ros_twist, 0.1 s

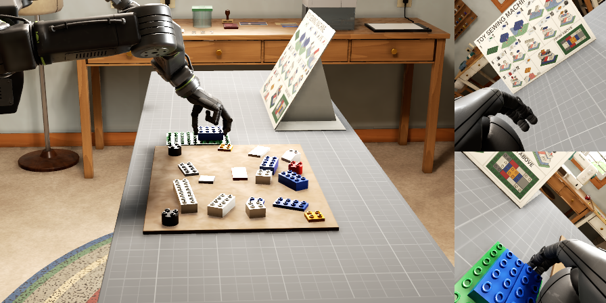R 573 6 31, 0 -1 -100, 97 -25 0, 58, tips 13 6 104, 20 76 105, 6 76 105, -8 35 48, -18 35 43. L 483 340 202, 0 0 -100, -100 1 0, 44, tips 13 -11 104, 20 -67 105, 5 -67 105, -9 -34 55, -18 -32 50. Base. Camera 75 -1644 565, 30 90 -32, 95 -31 0

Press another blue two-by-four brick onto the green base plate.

right_twist: {linear: {x: 0.008, y: -0.003, z: -0.001}, angular: {x: 0.00, y: 0.00, z: 0.00}}
right_gripper: {position: 0.043}
right_thumb: {thumb_x: 0.000, thumb_y: 0.000, thumb_z: 0.000}
right_index: {index_x: 0.000, index_y: 0.000, index_z: 0.000}
right_middle: {middle_x: 0.000, middle_y: 0.000, middle_z: 0.000}
right_ring: {ring_x: 0.000, ring_y: 0.000, ring_z: 0.000}
right_little: {little_x: 0.000, little_y: 0.000, little_z: 0.000}
left_twist: {linear: {x: 0.000, y: 0.000, z: 0.000}, angular: {x: 0.00, y: 0.00, z: 0.00}}
left_gripper: {position: 0.044}
left_thumb: {thumb_x: 0.000, thumb_y: 0.000, thumb_z: 0.000}
left_index: {index_x: 0.000, index_y: 0.000, index_z: 0.000}
left_middle: {middle_x: 0.000, middle_y: 0.000, middle_z: 0.000}
left_ring: {ring_x: 0.000, ring_y: 0.000, ring_z: 0.000}
left_little: {little_x: 0.000, little_y: 0.000, little_z: 0.000}
cmd_vel: {linear: {x: 0.000, y: 0.000}, angular: {z: 0.00}}
